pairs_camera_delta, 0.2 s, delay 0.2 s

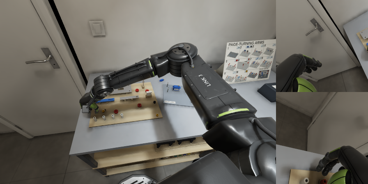R -236 98 577, 0 69 72, -95 -22 21, 25, tips 15 27 125, 24 66 125, 6 66 125, -10 40 67, -21 39 60. L -386 39 242, 0 70 72, 39 66 -64, 96, tips 15 12 123, 21 -106 124, 4 -106 125, -13 -107 122, -28 -104 102. Base. Head -23 46. Camera 577, 0 -70 -72

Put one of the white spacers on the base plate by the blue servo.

R: position x=-4 y=+1 z=+1 rotation rx=-0.1 ry=+0.1 rz=-0.2 grip=+1 thumb thumb_x=+0 thumb_y=+0 thumb_z=-1 index index_x=+0 index_y=+0 index_z=+0 middle middle_x=+0 middle_y=+0 middle_z=+0 ring ring_x=+0 ring_y=+0 ring_z=+0 little little_x=+0 little_y=+0 little_z=+0 | L: position x=-6 y=+1 z=+1 rotation rx=+0.0 ry=+0.1 rz=-0.2 | base forward=+0 left=+0 turn_left=+0.0
